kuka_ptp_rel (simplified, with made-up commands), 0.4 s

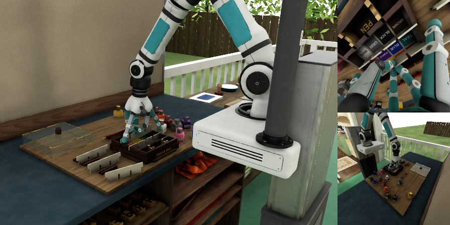R joints -8 27 121 -2 28 11, 517 62 76, 7 0 -100, 100 -2 7, 2, tips 0 -8 146, 102 -33 138, 6 7 148, -7 8 147, -95 -31 143. Torso joints 784. Base. Camera -302 942 560, 57 -75 -32, -79 -61 4

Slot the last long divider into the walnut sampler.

PTP_REL {A1 0.26, A2 0.22, A3 0.09, A4 0.04, A5 -0.31, A6 -0.30}
GRIP(0.0)
